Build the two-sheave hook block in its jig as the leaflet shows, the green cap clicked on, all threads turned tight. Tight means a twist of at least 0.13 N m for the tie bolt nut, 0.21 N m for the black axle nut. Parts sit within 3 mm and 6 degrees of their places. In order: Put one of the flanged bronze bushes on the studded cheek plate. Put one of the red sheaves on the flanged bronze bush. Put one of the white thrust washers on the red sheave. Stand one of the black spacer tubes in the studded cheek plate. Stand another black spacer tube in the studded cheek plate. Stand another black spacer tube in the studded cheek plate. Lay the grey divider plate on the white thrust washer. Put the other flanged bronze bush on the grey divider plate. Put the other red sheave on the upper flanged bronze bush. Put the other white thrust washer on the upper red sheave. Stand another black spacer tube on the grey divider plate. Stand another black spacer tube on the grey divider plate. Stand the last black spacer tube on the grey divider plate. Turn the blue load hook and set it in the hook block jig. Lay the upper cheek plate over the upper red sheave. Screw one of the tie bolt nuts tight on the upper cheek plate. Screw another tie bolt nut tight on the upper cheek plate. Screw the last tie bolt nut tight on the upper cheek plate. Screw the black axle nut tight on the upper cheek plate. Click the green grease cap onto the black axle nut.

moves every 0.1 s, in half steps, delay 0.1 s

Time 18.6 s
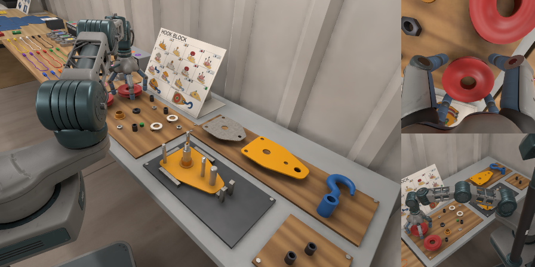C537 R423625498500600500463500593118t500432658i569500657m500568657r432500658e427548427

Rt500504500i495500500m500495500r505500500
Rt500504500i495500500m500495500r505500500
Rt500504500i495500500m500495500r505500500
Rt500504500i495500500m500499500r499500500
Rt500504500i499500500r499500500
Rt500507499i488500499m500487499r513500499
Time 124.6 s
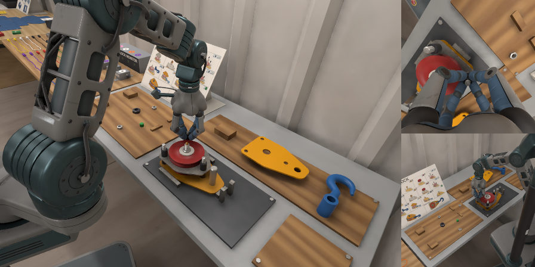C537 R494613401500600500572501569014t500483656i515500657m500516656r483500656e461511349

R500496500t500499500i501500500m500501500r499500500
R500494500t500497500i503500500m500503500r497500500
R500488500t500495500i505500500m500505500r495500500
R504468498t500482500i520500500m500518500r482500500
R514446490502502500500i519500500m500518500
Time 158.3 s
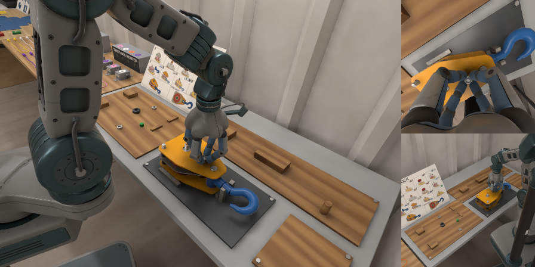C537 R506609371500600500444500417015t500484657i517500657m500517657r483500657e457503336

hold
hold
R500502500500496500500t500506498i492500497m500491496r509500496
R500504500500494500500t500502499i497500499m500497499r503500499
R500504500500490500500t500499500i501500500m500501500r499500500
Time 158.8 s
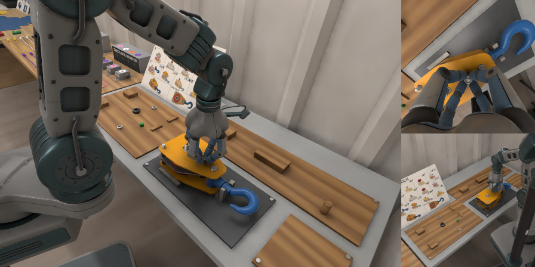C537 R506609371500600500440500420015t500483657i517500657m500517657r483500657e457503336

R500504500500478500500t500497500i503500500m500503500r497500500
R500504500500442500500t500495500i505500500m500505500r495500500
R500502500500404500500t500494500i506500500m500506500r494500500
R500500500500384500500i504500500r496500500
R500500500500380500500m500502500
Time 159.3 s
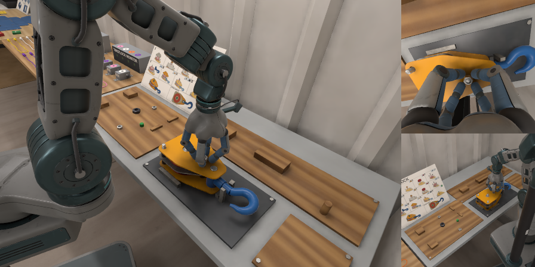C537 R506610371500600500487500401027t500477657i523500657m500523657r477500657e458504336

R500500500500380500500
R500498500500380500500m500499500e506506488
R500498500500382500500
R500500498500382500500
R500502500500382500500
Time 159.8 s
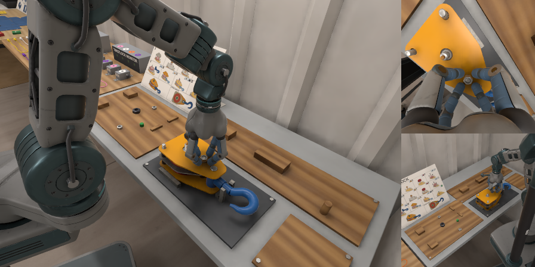C537 R506610371500600500582500443029t500476657i524500657m500524657r476500657e459505333

R500500502500380500500
R500498500500380500500
R500500498500382500500
R500502500500382500500
R500500500500380500500
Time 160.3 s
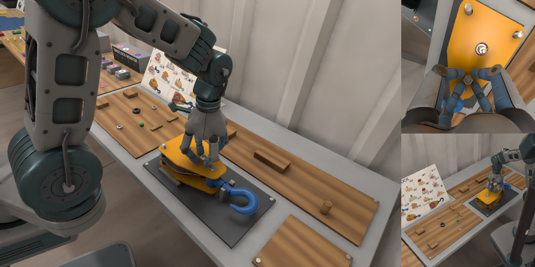C537 R506610371500600500589500546029t500476657i524500657m500524657r476500657e459505332

R500500500500380500500
R500500500500382500500
R500500500500382500500
R500500500500380500500
R500500500500380500500
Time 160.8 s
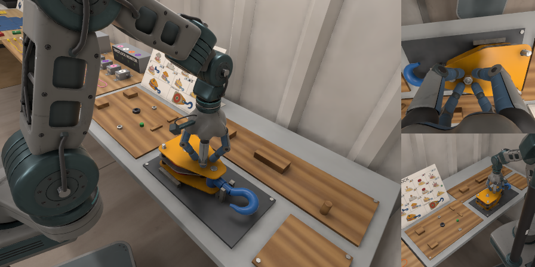C537 R506610371500600500500500600029t500476657i524500657m500524657r476500657e459506331

R500500500500382498500e500508492
R500500500500382498500
R500498500500382500500
R500500502500380500500
R500502502500388500500
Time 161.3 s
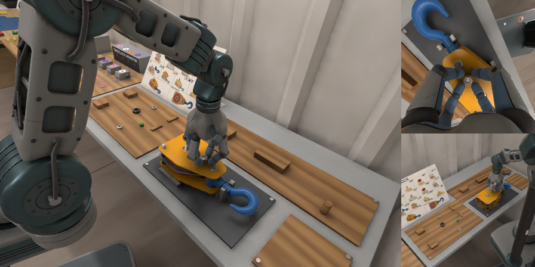C537 R506610371500600500412500547029t500476657i524500657m500524657r476500657e460507330

R500500498500430500500
R500500498500474500500
R500500500
hold
Rt500505500i496500500m500495500r505500500
hold
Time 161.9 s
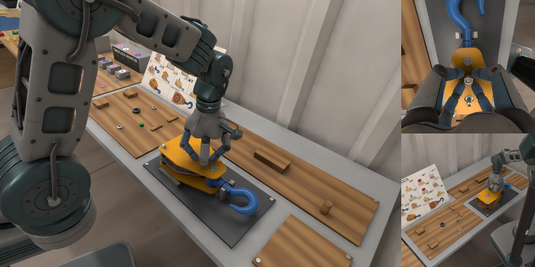C537 R506610371500600500400500506029t500476657i524500657m500524657r476500657e460507330

Rt500505500i495500500m500495500r505500500
Rt500504500i495500500m500496500r505500500
Rt500502499i498500499m500498499r502500499
Rt500504498i494500497m500493497r506500497
Rt500506497i491500495m500489495r510500495
Rt500506497m500490495r509500496
R500498500500508500500t500504498i494500497m500493496r506500497
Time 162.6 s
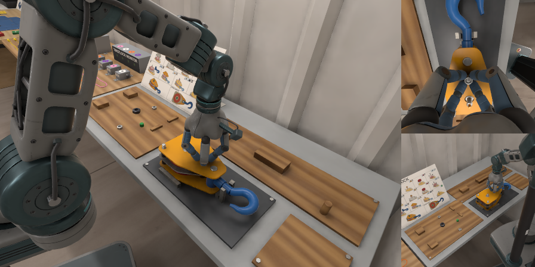C537 R506610371500600500400500507016t500482657i518500657m500517657r483500657e460507330

R500498500500548500500
R500498500500592498500
R500498500500616500500t500505498i493500497m500492497r507500497
R500498500500620500500i492500496m500491496r508500496
R500500500500620500500t500506497i491500495m500490495r509500495
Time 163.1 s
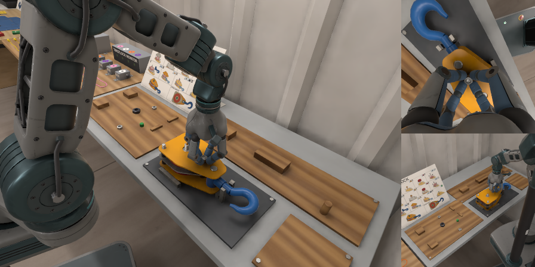C537 R506610371500600500426500567016t500482657i518500656m500518657r483500657e460507330

R500498500500622500500i490500495m500489495r510500495e500502498
R500498500500622500500
R500498500500620500500
R500498500500620500500t500506497
R500498500500620500500
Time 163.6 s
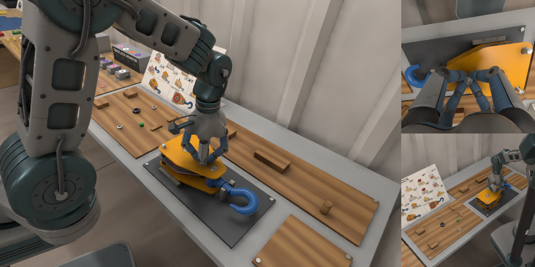C537 R506610371501600500526500597015t500483657i518500656m500517657r483500656e459506331

R500498500500620500500
R500498500502620500500
R500498500502622500500
R500498500500622500500
R500498500500620500500
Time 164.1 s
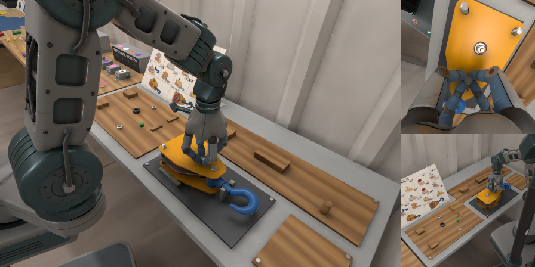C537 R506610371500600500598500520015t500483657i518500656m500517657r483500656e459505332

R500498500500620500500e500500500
R500498500500620500500
R500498500500622500500
R500498500500622500500
R500498500500620498500
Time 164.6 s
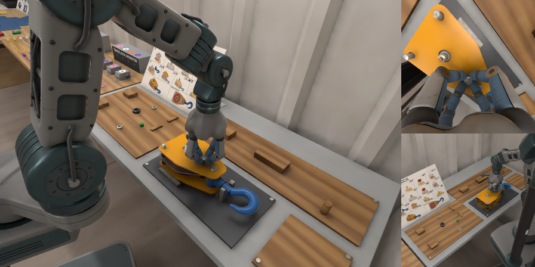C537 R506610371500600499562500422015t500483656i518500656m500517657r483500656e459505334

R500498500500620498500
R500498500500622500500
R500498500502620500500
R500498500500612500500e498498502
R500498500500572500500
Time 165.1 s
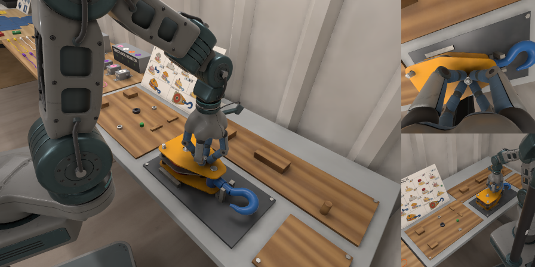C537 R506610371500600500459500409015t500483656i518500656m500517657r483500656e458504336

R500498500500528500500
R500498500t500505498i493500497m500491496r507500497
Rt500504498i494500497m500492496r506500497
Rm500493496
hold
Rt500502499i497500499m500496498r503500499
R500496500500498500500t500500501i499500500m500499500r501500500
R500496500500494500500t500498500i502500500m500502500r498500500
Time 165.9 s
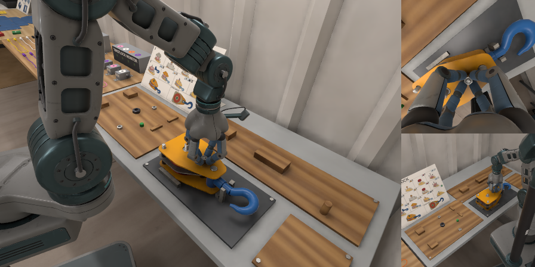C537 R506610371500600500440500420016t500482657i518500656m500518657r483500657e458504336

R500496500500488500500t500496500i504500500m500504500r496500500
R500498500500462500500t500496499i504500499r496500499
R500498498500422500500i502500500m500503500
R500500498500392500500t500498500i502500500m500503500r497500500
R500500498500382500500t500498501i502500501
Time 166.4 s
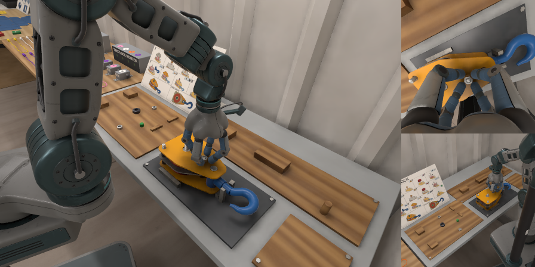C537 R506610371500600500467500405025t500478656i522500656m500522657r478500656e458504335

R500500500500380500500m500502500r498500501
R500500500500380500500r498500501
R500500500500382500500t500499500
R500500500500382500500i501500500
R500500500500380500500
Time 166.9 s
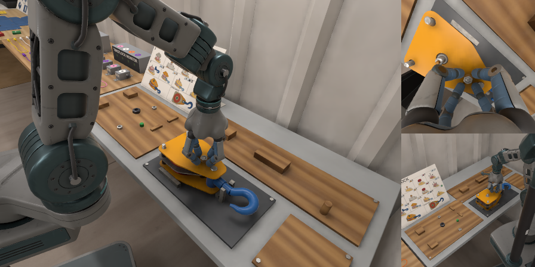C537 R506610371500600500568500427030t500476657i524500657m500524657r476500657e459504334

R500500500500380500500
R500500500500382500500
R500500500500382500500e504508490
R500500500500380500500
R500500498500380500500
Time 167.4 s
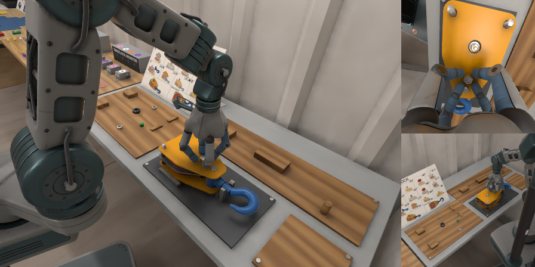C537 R506610371500600500596500527030t500475657i525500657m500524657r475500657e459505332

R500500500500380500500
R500500502500382500500
R500500500500382500500
R500500500500380500500
R500500500500380500500
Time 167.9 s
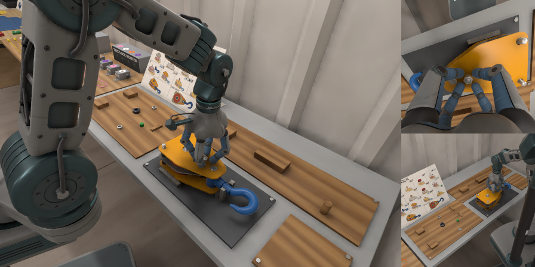C537 R506610371500600500521500598030t500475657i525500657m500524657r475500657e459506331

R500500500500382500500
R500500500500382498500
R500500500500380498500
R500498500500380500500
R500500500500380500500
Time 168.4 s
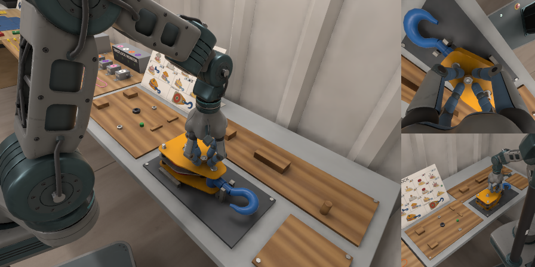C537 R506610371500600500423500564030t500475657i525500657m500524657r475500657e459507330

R500502500500380500500
R500502500500382500500
R500502500500408500500
R500500500500452498500
hold
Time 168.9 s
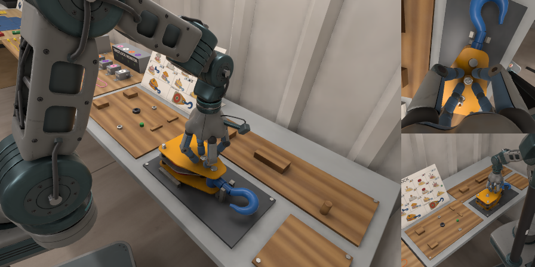C537 R506610371499600500405499467030t500475657i525500657m500524657r475500657e460507330

hold
hold
Rt500505500i496500500m500496500r505500500
hold
Rt500505500i496500500m500496500r505500500
Rt500505500i496500500m500496500r505500500
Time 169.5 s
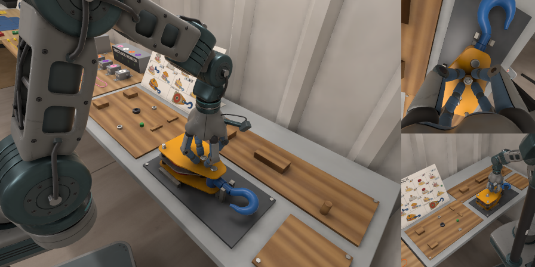C537 R506610371500600500408500462024t500479657i522500657m500522657r478500658e460507330

Ri496500500m500496500
Rt500501499i499500499m500499499r502500499
Rt500503497i495500497m500495497r506500496
Rt500504497i493500496m500493496r508500495
R500500500500526500500t500505498i494500497r508500496e500506496
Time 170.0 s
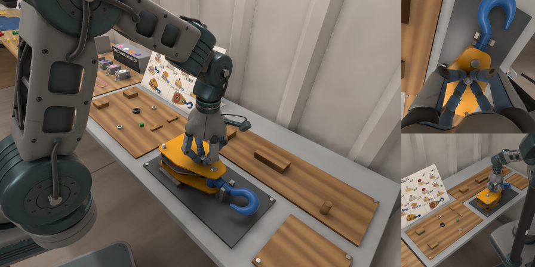C537 R506610371500600500408500462017t500482656i518500656m500519656r482500657e460507330

R500500500500574500500t500504499
R500500500500608500500i494500498m500493497r508500497
R500500500500620500500t500505498i493500497m500492497r509500496
R500498500500622500500t500506497i492500496m500490495r510500495
R500498500500622500500i491500496r510500495
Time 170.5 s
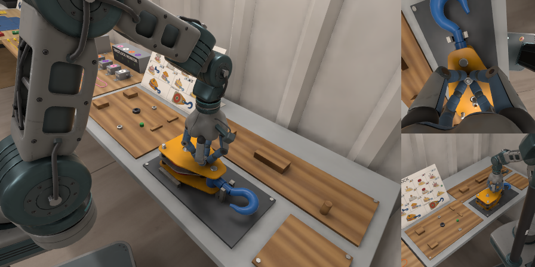C537 R506610371501600500408501538016t500483657i518500656m500518656r483500657e460507330

R500500500500620500500
R500500500502620500500
R500498500502622500500
R500498502500622500500
R500498502500620500500e502502500
